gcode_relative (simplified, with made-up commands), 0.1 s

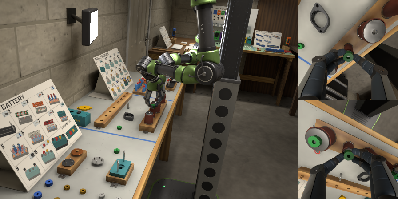R 244 -70 104, 0 1 -100, -52 86 0, 16, tips 0 -18 145, 12 17 146, -12 15 146. L 240 92 103, 1 0 -100, -75 -66 -1, 17, tips 0 19 144, 12 -15 146, -12 -14 146. Base. Camera -20 1394 648, 20 -91 -36, -97 -24 8

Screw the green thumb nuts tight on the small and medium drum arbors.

T1 G91 G1 X0.4 Y0.1 Z0.2 A-0.1 B0.1 C10.3 S21.1
T1 M100 (thumb) 0.0 -1.5 0.1
T1 M100 (index) 0.0 1.4 0.1
T1 M100 (middle) 0.0 1.9 0.0
T2 G91 G1 X0.4 Y-0.7 Z0.4 A0.1 B0.0 C10.2 S21.2
T2 M100 (thumb) 0.0 1.5 0.1
T2 M100 (index) 0.0 -1.5 0.1
T2 M100 (middle) 0.0 -1.4 0.1
